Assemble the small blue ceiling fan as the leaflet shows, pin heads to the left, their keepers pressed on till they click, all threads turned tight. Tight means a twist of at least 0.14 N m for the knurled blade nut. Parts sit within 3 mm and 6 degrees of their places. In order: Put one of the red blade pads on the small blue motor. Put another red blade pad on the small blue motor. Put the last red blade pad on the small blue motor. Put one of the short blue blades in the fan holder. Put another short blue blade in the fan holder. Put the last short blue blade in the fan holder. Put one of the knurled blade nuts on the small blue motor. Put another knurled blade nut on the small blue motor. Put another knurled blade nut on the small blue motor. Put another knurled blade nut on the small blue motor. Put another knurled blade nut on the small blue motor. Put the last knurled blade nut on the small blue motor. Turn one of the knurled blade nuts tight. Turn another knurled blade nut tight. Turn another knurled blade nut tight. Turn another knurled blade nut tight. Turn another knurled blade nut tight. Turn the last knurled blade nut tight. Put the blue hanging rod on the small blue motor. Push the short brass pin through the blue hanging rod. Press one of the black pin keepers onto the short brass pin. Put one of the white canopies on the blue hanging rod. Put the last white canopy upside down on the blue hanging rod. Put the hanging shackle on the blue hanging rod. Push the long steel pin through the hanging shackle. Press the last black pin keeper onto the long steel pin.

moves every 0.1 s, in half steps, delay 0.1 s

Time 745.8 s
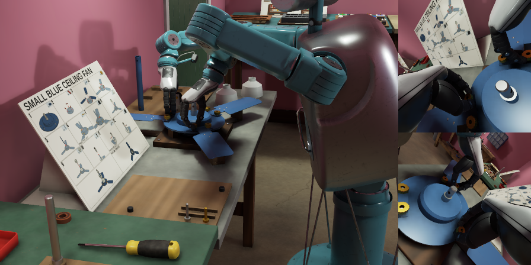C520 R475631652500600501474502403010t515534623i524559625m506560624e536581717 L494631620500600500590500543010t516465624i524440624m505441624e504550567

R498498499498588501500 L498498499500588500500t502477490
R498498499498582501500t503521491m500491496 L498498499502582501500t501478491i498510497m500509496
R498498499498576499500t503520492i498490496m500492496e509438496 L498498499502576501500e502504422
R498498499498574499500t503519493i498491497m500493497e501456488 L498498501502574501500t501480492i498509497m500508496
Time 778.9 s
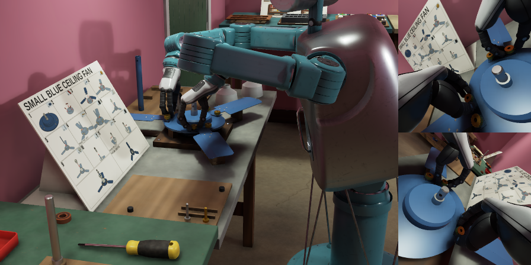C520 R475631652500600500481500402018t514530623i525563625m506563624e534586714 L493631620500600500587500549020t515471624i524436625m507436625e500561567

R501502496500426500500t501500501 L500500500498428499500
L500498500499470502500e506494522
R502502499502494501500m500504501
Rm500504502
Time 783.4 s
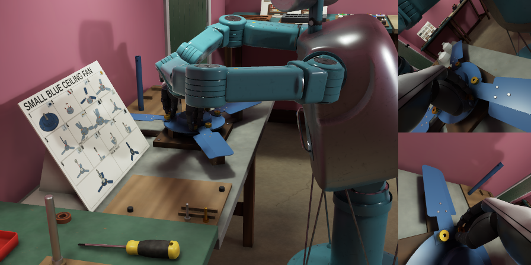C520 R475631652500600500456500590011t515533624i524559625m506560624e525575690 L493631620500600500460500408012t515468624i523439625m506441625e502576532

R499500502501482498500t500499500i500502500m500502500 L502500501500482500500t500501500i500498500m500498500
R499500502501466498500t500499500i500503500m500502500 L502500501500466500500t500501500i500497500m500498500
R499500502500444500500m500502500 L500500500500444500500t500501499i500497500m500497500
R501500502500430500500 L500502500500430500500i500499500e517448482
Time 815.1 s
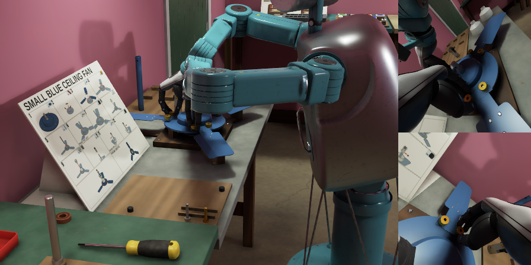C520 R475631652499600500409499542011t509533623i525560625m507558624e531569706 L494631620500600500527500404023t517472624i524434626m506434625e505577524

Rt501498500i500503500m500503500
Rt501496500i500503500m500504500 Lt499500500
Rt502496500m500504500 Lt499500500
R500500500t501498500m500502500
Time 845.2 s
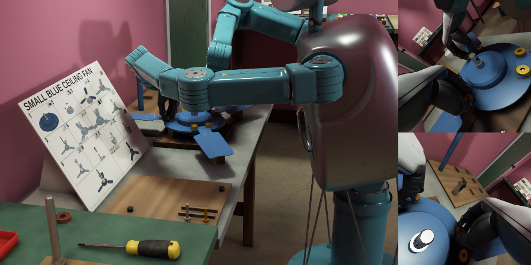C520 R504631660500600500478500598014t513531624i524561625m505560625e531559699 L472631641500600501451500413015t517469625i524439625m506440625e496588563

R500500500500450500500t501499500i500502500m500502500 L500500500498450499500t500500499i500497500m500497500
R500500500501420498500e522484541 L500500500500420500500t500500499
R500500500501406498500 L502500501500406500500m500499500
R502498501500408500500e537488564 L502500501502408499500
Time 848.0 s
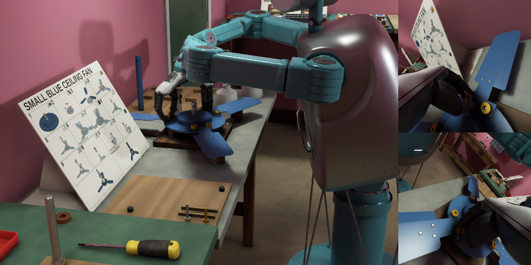C520 R504631660500600500491500400012t515532624i524559625m506560625e552577735 L472631641500600500574500568014t515468625i524439626m507439626e501577587

R500500500500530500500t503523491i498490496 L500500500500530500500t502480492i498511496m499509495e495470480
R498500499500552500500t503524491i498488496m499490496 L500500500500550500500t501487495i499508498m499506497
R499500498500570500500e526458511 L498500499500568500500t501486495i498509497m500507497e484478442
R499500498500576500500t503523491 L498500499500576500500t501483494i498510497m500508497
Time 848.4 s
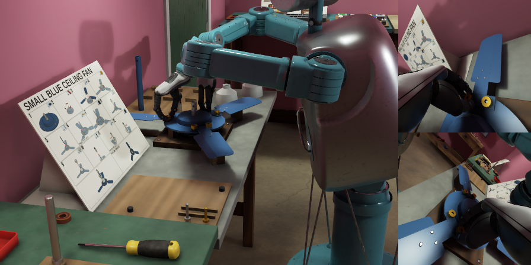C520 R504631660500600500457501410009t515534624i524558625m505558624e556572738 L473631641500600500592500538011t515466624i524440625m506440624e499572579

R500500500500576500500t503521492i497490496m500493497e510474501 L500500500502576501500t501481493i498511496m500509496
R500500500500574500500t503519493i497491496m501494497e501508502 L500498500502574501500t502478492i498512496m500510496
R500500500500580500500t503517494i498492497m501495498e485536496 L500498500501580498500
R498500499500594500500t503516495 L500500500501590498500t502479492i498511496m499509496
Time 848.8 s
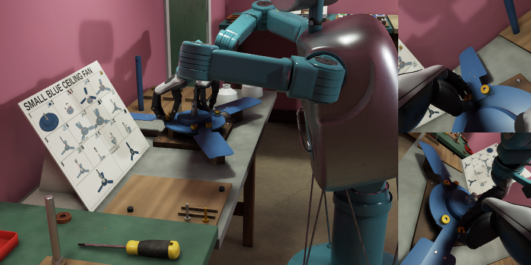C520 R504631660501600501416501446010t515534624i524559625m506559624e556572738 L472631641500600500598500482010t515466624i524441625m507440625e497571564

R498500499500602500500t503515495i498492497 L500500500500598500500t502481493i498510496m499509496
R498500499499600502500 L500500500500600500500t503483494i498509497m500508497
R498500499499596502500m500495498e433490433 L500500500500596500500t503484495i498508497m500507497
R498500499502592501500e434482422 L500498500502590499500t503485495
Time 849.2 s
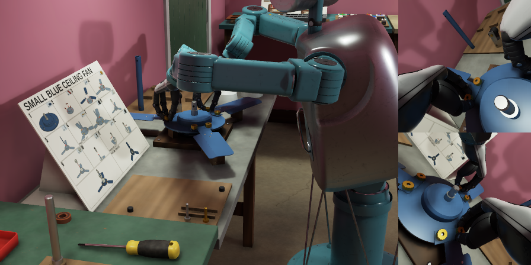C520 R504631660500600499401500516010t515533624i523558625m506559624e545572728 L472631641500600499562499422010t514466624i524441625m506440625e497575550

R498500499502588499500t503516495e441482424 L499498502502586501500
R500500500502586499500e450476423 L499500502500584500500t502485495
R500500500502586499500e461452419 L499498502500586500500m500506497e496558524
R500500500502588499500e471438414 L502498501500588500500t502485495i499507498
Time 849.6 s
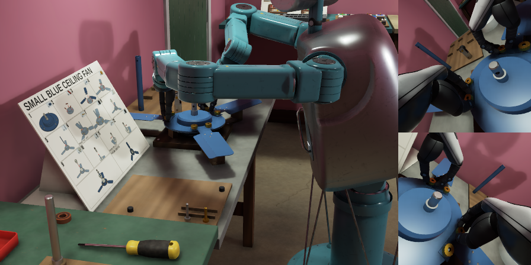C520 R504631660500600500430500571010t514533624i523558625m507559625e534566711 L472631641500600500505500400011t515467624i524441625m506441624e497582551

R500500500500596500500e477454422 L500500500500596500500e498544570
R500500500500594500500e483468431 L501500502500594500500
R500500500501560498500 L504500501500560500500t501485495i498508497
R500498500 L504498501499524502500
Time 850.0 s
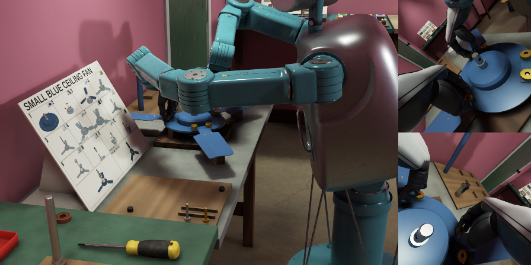C520 R504631660499600500481500598010t514533624i523559625m507559625e531559698 L472631641500600501448501414011t515467624i524441625m506441624e497588564

R500500500501504498500
hold
Rt503511496i499494498m500496498 Lt501489497i499505499m500504499
R500500500500496500500t501503499i500498499m500499499 L502500501498496499500t500497499i500502499m500501499
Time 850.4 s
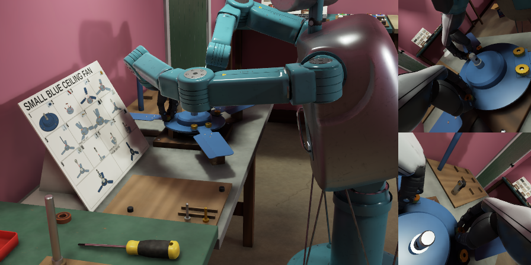C520 R504631660500600500483500599011t514533624i524559625m507559625e531559698 L472631641500600501446501416011t515467624i524441625m506441625e497588565

R500500500500492500500t500499500i500501500m500501500 L502500501498492499500t500501500i500499500m500499500
R500500500500482500500t500499500i500501500m500501500 L502500501498482499500t500501500
R500500500500468500500t500498500i500502500m500502500e509486513 L502500501499466502500t500501500i500498500m500498500
R499500502500438500500t500498500i500502500m500503500 L500502500499438502500t501501500i500497500m500497500
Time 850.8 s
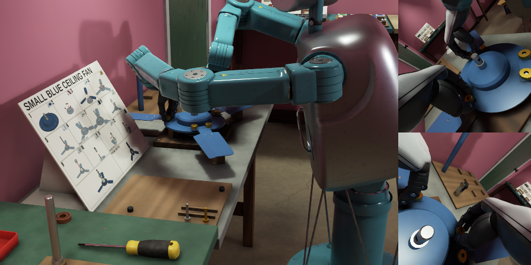C520 R504631660500600500469500595015t514531624i524561625m506561625e532557699 L472631642500600500459500409015t514470625i524440625m506439625e496588561

R499500502500412500500t500498500 L501500498500412500500m500498500
R502500501500406500500e534488561 L500498500500406500500e503466441
R502500501500412500500 L502498501501410498500i500498500
R500500500500414500500i500501500 L500500500502412499500m500499500
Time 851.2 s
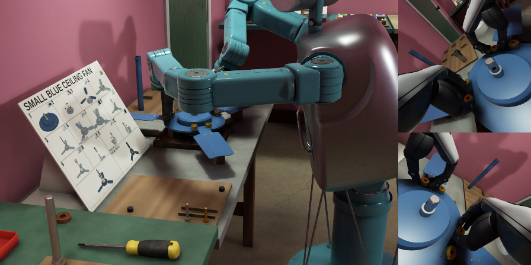C520 R504631660500600500418500557019t514529624i524562625m507563625e538555711 L472631641500600499522499403018t515470624i524437625m506437625e497582549

R500500500498412499500i500502500m500501500e550504575 L500502500502412499500
R500500500498408499500t501500500 L500500500500408500500m500498501e499488520
R502500501500402500500 L499498502500400500500
R499500502500400500500 L499500502500398500500
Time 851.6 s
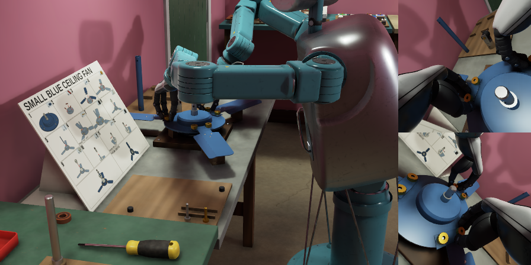C520 R504631660500600501400500492020t515529624i524564625m507564625e549557727 L472631641500600500579500438020t515470624i524436625m506436625e497579553

R499500502498410499500e550500544 L500500500500408500500e499490568
R499500502498422499500 L500500500500420500500
R500500500501428498500e519480505 L500500500500426500500
R498500501500434500500e509502506 L500500500498432499500
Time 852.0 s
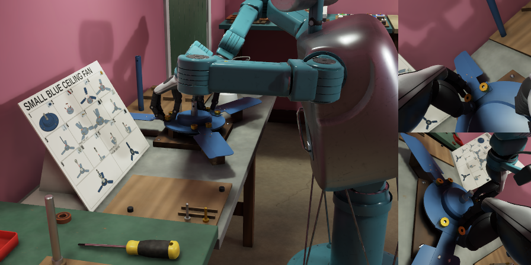C520 R504631660501600501423501436020t515529624i524564625m507564625e557555733 L472631642500600501600500495020t515470624i524436625m506435625e497578566

R496498501498438501500e501542519 L500500500498436499500e509500558
R498498499498438499500e494572523 L500500500500438500500
R500500500500428500500m500501501e483592516 L502502501498430499500e518488565
R500504500500416500500e471598501 L500504500498418499500e525474577
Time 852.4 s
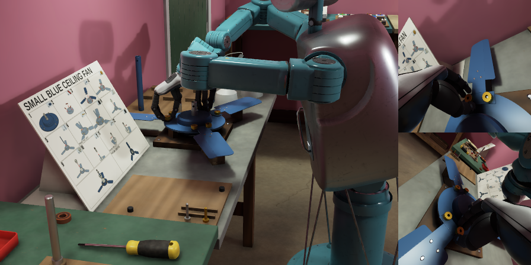C520 R504631660500600500461500408019t515529624i524564625m506563624e556568737 L473631641500600500590499543020t515470624i524436625m506435625e499578579

R502504501500422500500 L499500502499424502500
R503502497500454500500m500504501 L500496500499456502500
Rm500504501 L501500498
Rm500504501
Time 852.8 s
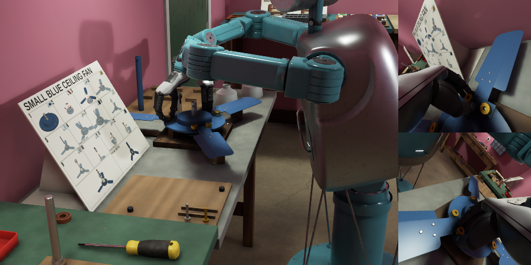C520 R504631660500600499496499400019t515529624i524564625m506563625e551577735 L472631641500600500569500572020t515470624i524436625m506435625e502576588

R500502500
Rt500503500i500497500m500498501 Lt500495500i500504500m500505500
R500502500502502501500t500504500i500496500m500496500 L500500500501504498500i500505500
R500502500502504501500i500496500m500496500 L500500500501506498500t500495500i500505500m500505500
R500502500500508500500t500501500i500501500m500499500 L500500500500508500500t501492497i499503499m500503498
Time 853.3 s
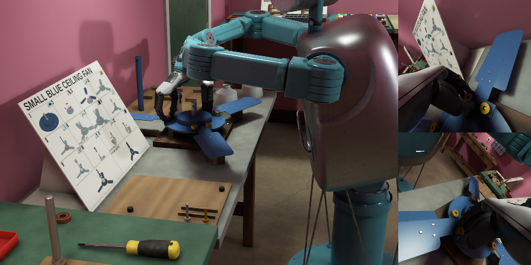C520 R504631660499600500495500400015t515531624i524561625m506561625e552577735 L473631641500600500571500571014t515468625i524439626m506439626e502576588

R500500500500512500500t501510497i499497499m500496498 L500500500500512500500t502482493i498507497m500507496
R500500500500520500500t502521493i498492497m500492496 L500500500500518500500t502480492i498508496m500508495e496488484
R500500500500532500500t503527489i498488495m499488494 L498498499500532500500i499510496
R500500500500554500500t504525490e520470510 L498498499500554500500t502478491i498511496m499509496
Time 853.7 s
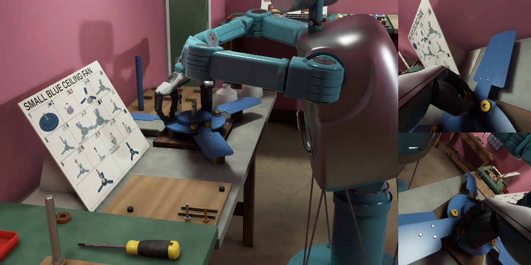C520 R504631660500600500483500401011t514533624i523560625m507559624e554575737 L473631641500600500578500562011t516466624i523439625m506440624e501575585

R501500498500570500500t504525490i498487496m499488495 L498498499502570501500t502476490i498513495m499510495
R501500498500574500500 L498498499502576501500t503475489m499511495
R501500498501574498500i498488496 L498498501500576500500t503475490i498514495e487490430
R501500498501574498500t504524491i498489496m500490496e498508501 L498498501500574500500t503476490m500510496
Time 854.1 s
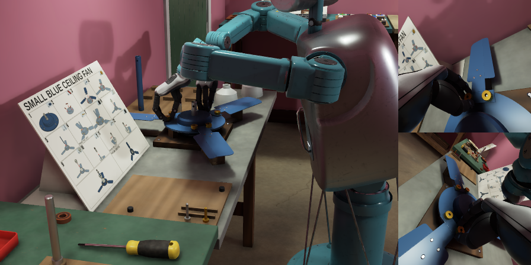C520 R504631660500600501438501421010t514534624i524559625m506558624e557567738 L473632641500600500599500517010t515465623i524439625m505441624e498573571

R501500498500582500500t504522492i498490496m500491496e484538498 L498498501502582501500
R500500500499594502500t504520493i498491497m500492496 L499498502502594501500t502477491i498512496m500508497
R499500498499602502500t504517494i499492497m499493496 L499498502502600501500t502478492m500507497e498510421
R499500498499604502500t504516495i499493498m499493497 L499498502501602498500t502480492i498511496
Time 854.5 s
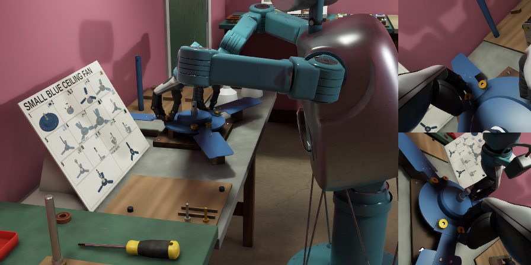C520 R504631660501600500404501473011t514533624i524560625m506559625e551572734 L472631641500600499589500455010t515465624i524439625m506441625e497573555

R498500499500600500500t504515495m500494497e428490427 L501498502501600498500t502481493i498510497m500507497e504502455
R498500499502592501500t504516495e435482425 L501498502502592501500
R498500499502586501500e444484423 L501498502502586501500t502482494m500507497
R499500498502584501500t504517494e452474423 L501498502502584501500
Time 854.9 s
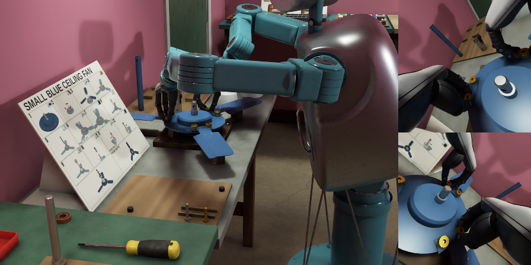C520 R504631660500600499409500542011t514533624i524559625m507558624e538569719 L472631641500600499540499408011t515466624i523439625m506441625e497576549

R499500498502586499500e462450416 L501498504500586500500t502483494i499509497m500506497e495566526
R498500499502590499500e472438412 L501498502500590500500
R498500499500598500500t504518494i498492497m499493497e478456420 L502500501501598498500t502483494i499508497m500505498
R498498499500590500500t504519494e484474436 L504498501501590498500
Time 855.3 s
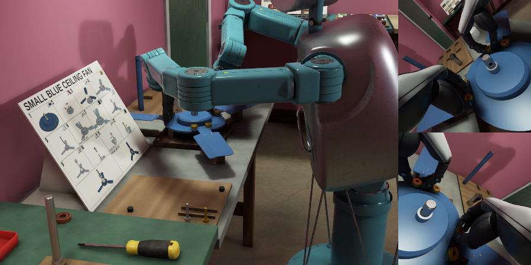C520 R504631660500600500453500588011t514533624i524559625m507559624e532559702 L472631641499600500477500403011t515466624i524439625m506441625e496586558

R498498499502552499500m499492497 L506498502501552498500
Rt505520493 L506498502498518499500
hold
Rt505518494m500493497
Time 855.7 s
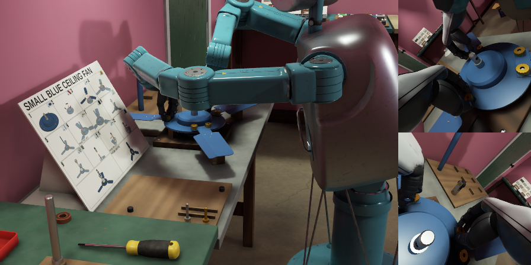C520 R504631660500600500483500599011t514533624i523560625m506558625e531558697 L472631641500600501447501415011t515467624i524440625m506441625e497587565

Rt503511496i499495498m500496498 Lt501489497i499505499m500503499
R498500501500496500500t500502500i500499500m500499500 L504498501498496499500t500498500i500501500m500501500
R498500501500490500500t500499500i500501500m500501500 L504500501498490499500t500501500i500499500m500499500
R500500500500480500500t500499500i500502500m500502500 L504500501498480499500t500501500i500498500m500498500
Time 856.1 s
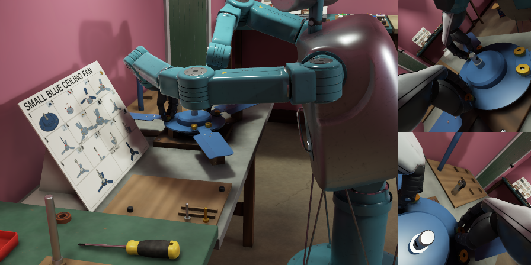C520 R504631660499600500480500598014t514531624i523560625m506559625e531558698 L472631642500600501449501414014t514469625i524439625m506440625e496587564

R500502500501462498500t500499500i500502500m500503500e509490515 L502502501498462499500t500500499i500497500m500497500
R500500500501432498500t500499500i500503500 L501500498498432499500t501500499m500497500
R500500500500410500500i500502500m500502500 L501500498500410500500i500499500
R502500501500406500500i500501500e535484563 L502500501502406501500
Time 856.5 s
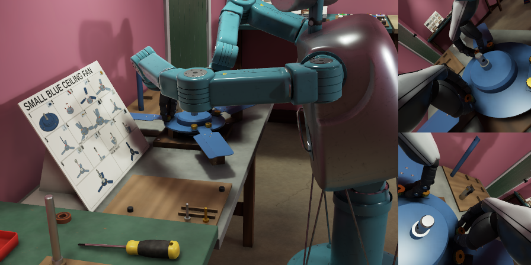C520 R504631660500600500446500584018t514530624i523563625m506562625e535556705 L472631641500600499484499401018t515470624i524437625m506437625e497585553

R502500501500412500500 L502500501502410501500t500501500m500499500
R500498500498414499500t500500499 L500500500500412500500m500499500e502474486
R499500502498412499500 L500500500501412498500
R499500502500408500500m500501500e558508579 L499500502501408498500i500499500m500499500
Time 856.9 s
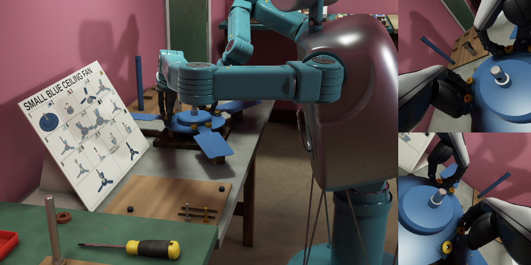C520 R504631660500600500406500533018t514530624i523564625m506562625e544555720 L473631641500600499548499412019t515471624i524437625m506436625e497579549

R502500501500400500500t500500501i500501500m500502500 L500498500500398500500
R500500500500400500500 L498498499499398502500
R499500502498412499500e546496537 L498500501499410502500e499498543
R499500502499424498500t501500500m501500500 L498500499500422500500e503494567
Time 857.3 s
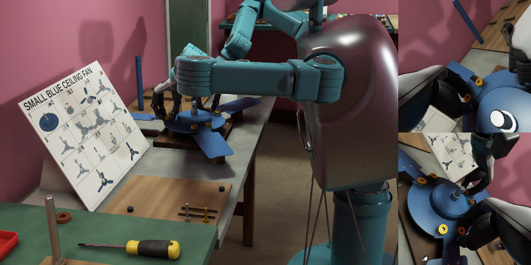C520 R504631660500600501410500456020t515530625i523564625m506564625e555556732 L472631642500600500596500471020t515471624i524436625m506436625e496577560

R498500499499430498500 L500502500500428500500
R496500501498436499500e507514512 L501502502498434499500
R496498501499440502500e499550520 L502502501498438499500
R499500502499440502500e496570524 L500500500500438500500
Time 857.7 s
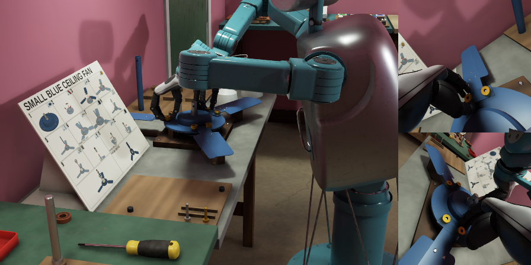C520 R504631660500600500436501423020t515529624i523564625m507564625e557559735 L472631642500600500599500515020t515471624i524436625m506436625e498577573

R500502500500430500500m500501501e483592516 L500502500500430500500e516496564
R500502500500416500500m500502501e469596498 L500500500498418499500e524490573
R502502499500424500500m500504501 L500498500498426499500
R501502496500456500500m500504501 L500498500500460500500
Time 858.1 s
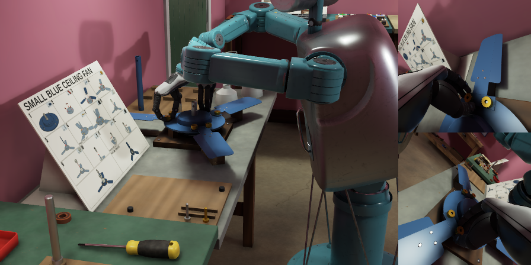C520 R504631660500600500484500401019t515529624i523565625m506562625e553576736 L472631642500600500577500564020t515471624i524436625m506435625e502577587

Rm500504501
Rm500504501
R500502500m500505502
Rt500505500i501496500m500497501 Lt500496500i500504500m500505500
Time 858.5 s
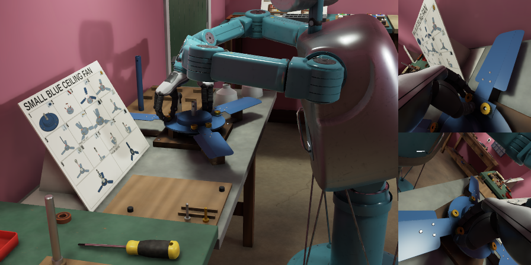C520 R504631660500600499496499400020t515529624i523565625m506563625e552577735 L473631642500600500570500572020t515471624i524436625m506435625e502577588

R500502500502502499500 L500502500500504500500
R500504500502506499500t500503500i500496500m500495500 L498500499500506500500t500496500i500505500m500505500
R500502500502508501500t500504499i499499500m500498499 L500500500500508500500t500499500i500499500
R500502500500512500500t501514495i499495498m500494497 L500500500500512500500t501492497i499504498m500503498
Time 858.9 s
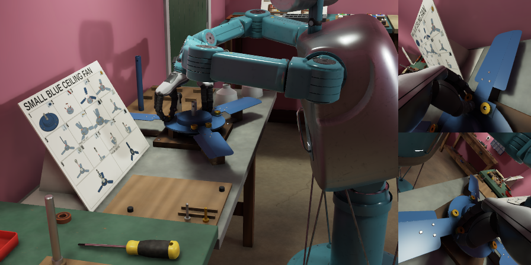C520 R504631660500600500493500400014t515531625i524561625m506560626e552576735 L472631641500600500572500569014t515468624i524438626m506440626e502577587

R500502500500520500500t502522492i499491497m499491495 L500500500500520500500t502482494i498509497m500508496e496486484
R498500499500536500500t502522492i499492497m499490495 L500500500500536500500t502482494i499510497e493470471
R499500498500558500500t502522492i498491497e524464512 L498498499500558500500
R499500498500574500500m500491496 L498500499500572500500
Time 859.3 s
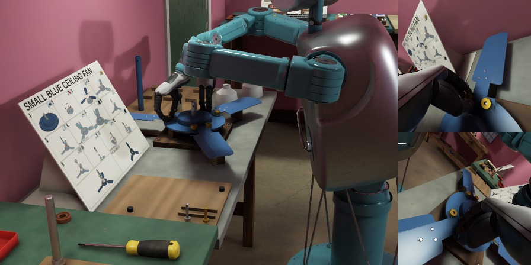C520 R504631660500600500466500406010t515534624i524559625m506558624e555572737 L473631641500600500588500547010t515466624i524440625m506441625e500573581

R501500498500576500500 L498500499500576500500t501482493i498509496m499508496
R500500500500574500500m500492497e506484500 L499498502500576500500t502480493i498510497m499509496
R501500498500574500500t504520492i498492497e496518501 L498498501500574500500t502478491i498511496m499510495
R498500499500584500500t504519493i498493497m500492497 L498498499502580499500
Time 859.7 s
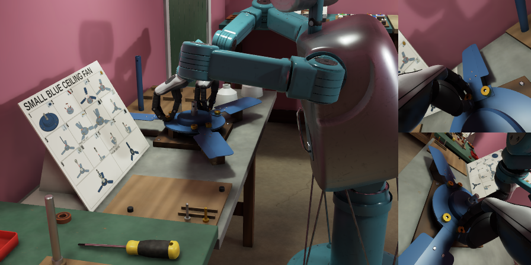C520 R504631660501600501422501437010t514534624i524559625m506559625e557569738 L472631641500600499600500493009t515466624i524441625m505442624e497572567

R498500499499594502500t504518494 L498498499502590499500t502480492i498510497m500509496
R496500499501598502500 L500498500502596501500t502481493i498509497e499510427
R496500499499598502500i499493498m499493497 L499500502500598500500
R498500499500596500500 L499500502501594498500t501484494i498508497m501507497
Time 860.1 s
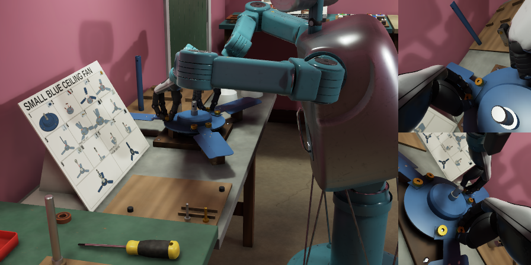C520 R504631660501600499400501502010t514533624i523559624m506558625e547569730 L472631641500600499572500431009t515465623i524441625m505442625e497574552

R498500499502590501500e435494425 L499498502502588499500t501485495
R498500499502586501500t503517494 L499498502502586501500t501486495i498507497m500506497
R498500499502584501500i499494498m500494497e453474419 L501498502500586500500i498507498
R498500501502586499500e464446416 L501498502500586500500e497558528
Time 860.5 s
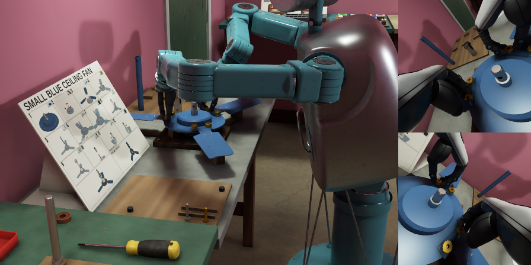C520 R504631660500600499421501561010t514534624i524559625m505559625e536567715 L472631641500600499517499401010t515466624i524441625m506442624e497580549

R498500501502590499500e474438412 L501498502500590500500t501484494
R498500501502598501500e475466421 L501500502500598500500
R499498502502590501500e481486439 L501498502500590500500
R499498502502552501500 L504498501500552500500
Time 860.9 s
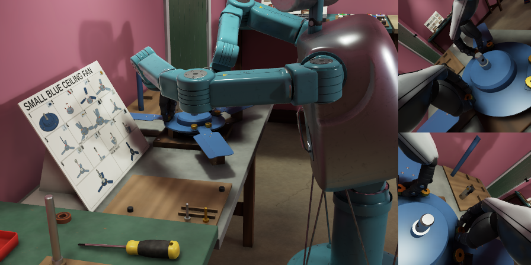C520 R504631660500600499476501597010t514534624i524559625m505559625e531559699 L472631641501600500453501412010t516466624i524440625m506442624e496588563

Rt505517494 L504498501t500483494i499508497m500507497
hold
R499500502501500498500
hold
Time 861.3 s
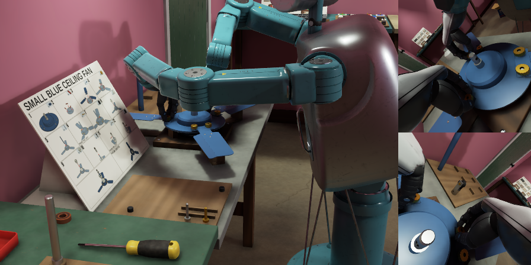C520 R504631660500600500483500599010t514534624i524559625m505559625e531559698 L472631641500600501447501415010t515466624i524441625m506442624e496588565

hold
R499500502500498500500t503511497i499496499m500496499 L504498501498498499500t500489497i499505499m500504499
R499500502500492500500t500502500i500499500m500499500 L503498503498494499500t500498500i500501500m500501500
R499500502500482500500t500499500i500501500m500501500 L502500501498484501500t500501500i500499500m500499500
